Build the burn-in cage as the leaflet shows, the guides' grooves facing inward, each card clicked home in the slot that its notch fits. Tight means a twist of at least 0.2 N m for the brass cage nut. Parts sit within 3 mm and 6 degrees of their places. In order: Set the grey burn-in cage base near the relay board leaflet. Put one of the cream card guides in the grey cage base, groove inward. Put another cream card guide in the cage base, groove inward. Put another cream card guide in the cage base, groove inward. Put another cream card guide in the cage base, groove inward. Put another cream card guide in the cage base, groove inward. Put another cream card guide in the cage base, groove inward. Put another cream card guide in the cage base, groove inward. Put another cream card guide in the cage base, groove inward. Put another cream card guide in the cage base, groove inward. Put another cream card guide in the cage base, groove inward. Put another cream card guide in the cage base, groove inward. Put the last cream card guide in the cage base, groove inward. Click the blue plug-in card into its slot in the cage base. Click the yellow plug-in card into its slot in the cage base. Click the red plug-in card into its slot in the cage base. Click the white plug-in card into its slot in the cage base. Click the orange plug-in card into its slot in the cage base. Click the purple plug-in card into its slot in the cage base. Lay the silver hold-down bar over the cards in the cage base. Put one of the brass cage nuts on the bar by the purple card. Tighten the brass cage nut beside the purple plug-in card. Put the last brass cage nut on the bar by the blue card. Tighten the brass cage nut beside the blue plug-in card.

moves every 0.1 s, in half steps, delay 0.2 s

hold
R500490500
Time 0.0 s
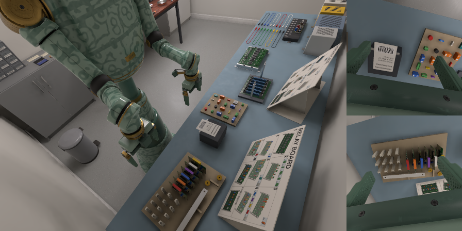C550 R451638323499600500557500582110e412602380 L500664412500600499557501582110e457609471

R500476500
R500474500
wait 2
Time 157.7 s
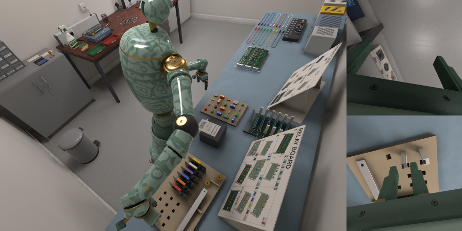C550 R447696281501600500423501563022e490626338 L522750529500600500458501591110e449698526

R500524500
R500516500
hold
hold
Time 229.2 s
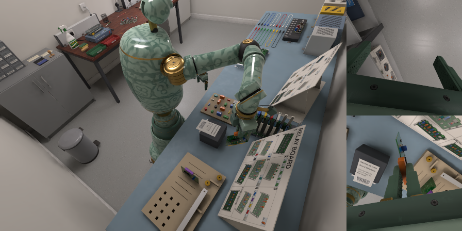C550 R551657350499600499523500403009e561609420 L522750529500600500458501591110e449698526

R598500551500464500500
R598502551500464498500
R600504550501464498500
R601506552502464500500
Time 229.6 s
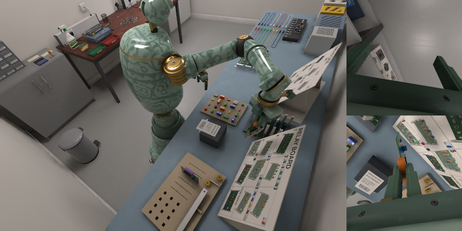C550 R572658361499600499549500413009e559610432 L522750529500600500458501591110e449699526

R598508551500462500500e498516517
R598510551500462498500e500522510
R598516551501464498500
R596522549501466498500
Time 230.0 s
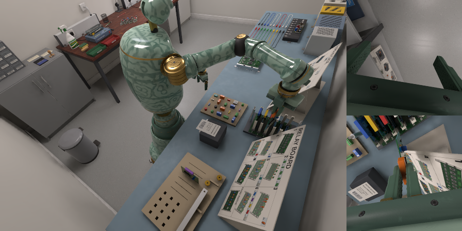C550 R591660371498600499568500427009e559613436 L522750529500600500458501591110e449699526

R583532540500470500500
R563540530500478500500
R534538514501488498500
R511532504
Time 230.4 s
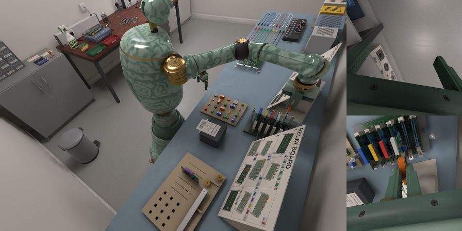C550 R609666380498600499582502443009e560618433 L522750529500600500458501591110e449699526

R500518498
R500506498
hold
hold
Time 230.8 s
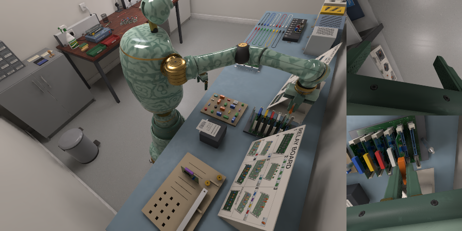C550 R611671381499600500583501445009e560621433 L522750529500600500458501591110e449699526

hold
R498502499
R496508499498500499500
R498510499
R498510500
R498510500
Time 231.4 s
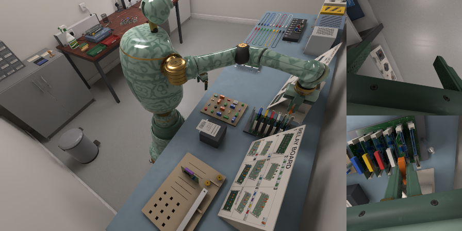C550 R610672381500600499583500445009e560622433 L522750529500600500458501591110e449699526

R498510500
R500510500
R500510500
hold
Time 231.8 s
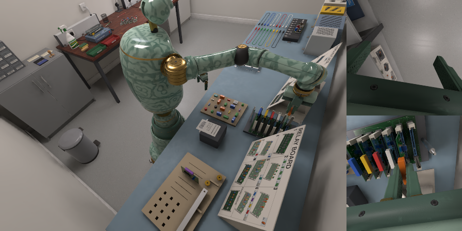C550 R610675381500600499583500445009e560624433 L522750529500600500458501591110e449699526

hold
hold
R498514500
R498528500
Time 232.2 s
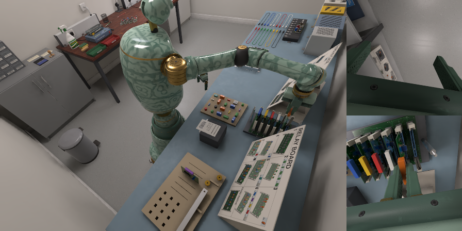C550 R610676381500600499583500445009e560624433 L522750529500600500458501591110e449699526

R500536500
R500538498
R498536499
R498532500
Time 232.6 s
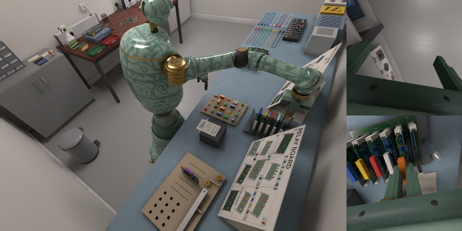C550 R610683381499600499583500445009e560629433 L522750529500600500458501591110e449699526

R498526500
R498522500
R498522500
R500524500
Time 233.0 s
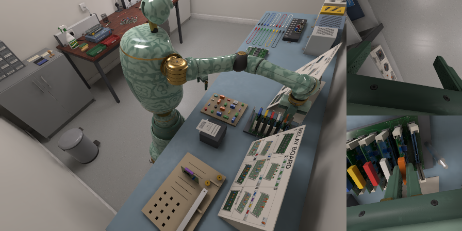C550 R610689381500600499583500445009e559633433 L522750529500600500458501591110e449699526

R500528500
R500532500
R502532500
R502528500
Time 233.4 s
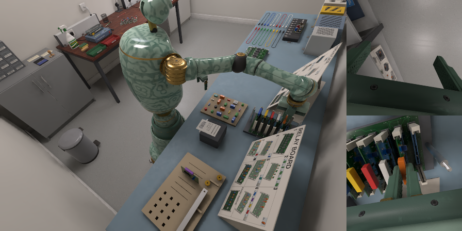C550 R610690381501600498583499445009e559634433 L521750529501600499458501591110e449699526

R502514500
R500504500
R500500500
R500496500
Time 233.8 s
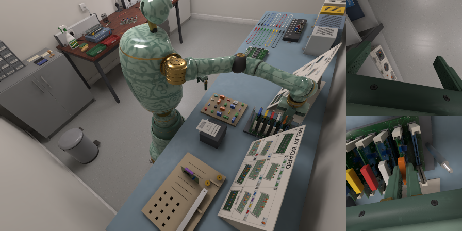C550 R610691381500600499583500445009e559634433 L522750529500600500458501591110e449699526

hold
hold
R500496500500500500512
hold
hold
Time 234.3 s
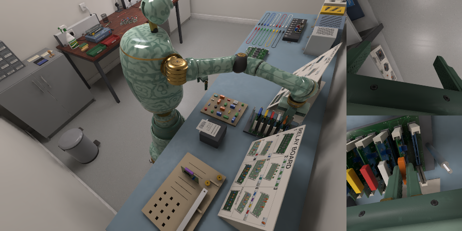C550 R610691381499600499583500445009e559634433 L522750529500600500458501591110e449699526

hold
R498488500
R498466500
R484450494502506500500
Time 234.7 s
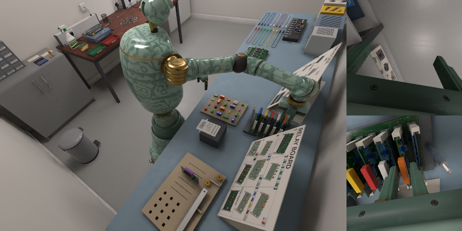C550 R610690381499600499583500445021e559633433 L522750529500600500458501591110e449699526

R456448480500520500500
R428458466500532500500
R410472458500536500500
R401484456500538500500e496496511
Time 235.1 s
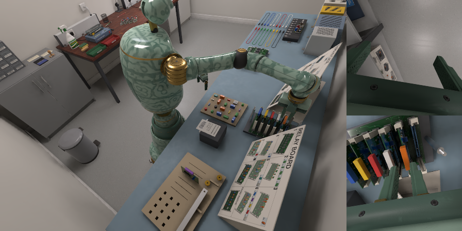C550 R604680378500600499578499437021e559627436 L522750529500600500458501591110e449699526

R399492454500540500500e499502502
R398496452500538502500e502500491
R396498453500538502500
R396500453500540502500
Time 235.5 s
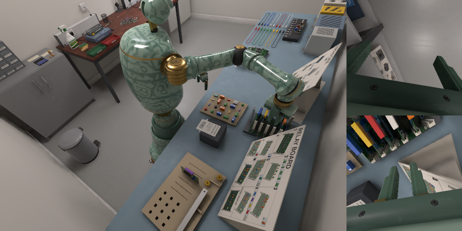C550 R584677369501600499557499418021e559626437 L522750529500600500458501591110e449698526

R396500453500540502500
R398500452500540502500
R398502452498538500500
R398504452498538500500
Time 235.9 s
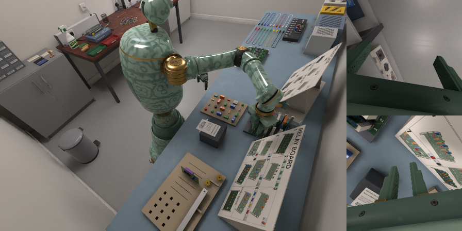C550 R562677359500600500532500405021e561625430 L522750529500600500458501591110e449698526

R398504452500538502500e507508433
R398504452500540502500e504510423
R398504452500540502500e502508421
R399504454500538500500e496506415
